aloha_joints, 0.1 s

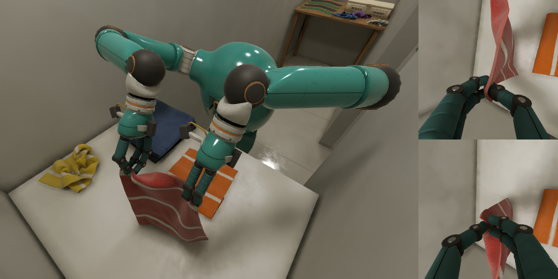R joints 144 52 -85 85 -92 86 67, 632 -69 1091, 54 -4 -84, -84 4 -54, 0, tips 0 -8 146, 12 7 146, -12 8 146. L joints 153 63 -99 86 -76 71 -130, 636 114 1115, 52 -15 -84, -84 6 -53, 0, tips 0 5 146, 12 -5 148, -12 -3 146. Torso joints 366. Base. Camera 778 203 1490, -59 -26 -76, -43 90 2
[2.670, 1.093, -1.721, 1.503, -1.333, 1.233, -2.276, 0.00, 0.000, 0.005, 0.146, 0.012, -0.005, 0.148, -0.012, -0.003, 0.146, 2.511, 0.904, -1.476, 1.481, -1.608, 1.498, 1.173, 0.00, 0.000, -0.008, 0.146, 0.012, 0.007, 0.146, -0.012, 0.008, 0.146, 0.366, 0.000, 0.000, 0.000]

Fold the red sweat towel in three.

[2.668, 1.095, -1.719, 1.503, -1.331, 1.232, -2.285, 0.00, 0.000, -0.024, 0.126, 0.012, 0.019, 0.134, -0.012, 0.019, 0.134, 2.511, 0.904, -1.476, 1.482, -1.608, 1.498, 1.174, 0.00, 0.000, 0.021, 0.127, 0.012, -0.014, 0.135, -0.012, -0.013, 0.136, 0.366, 0.000, 0.000, 0.000]
